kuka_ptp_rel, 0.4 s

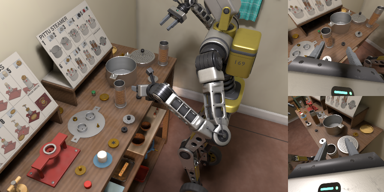R joints 7 42 17 129 -91 83 -30, 396 -216 238, 47 73 -50, 86 -51 6, 55. L joints -33 36 54 139 -85 75 -46, 315 312 204, 66 -53 -52, -71 -67 -22, 70. Torso joints 456. Base. Camera -80 1208 1051, 29 -68 -68, -92 -40 1

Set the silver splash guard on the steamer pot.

R: PTP_REL {A1 14.42, A2 -2.02, A3 -23.30, A4 -10.80, A5 -17.81, A6 0.81, A7 7.65}
L: PTP_REL {A1 2.85, A2 11.95, A3 -9.62, A4 -5.36, A5 -14.09, A6 -1.34, A7 17.35}
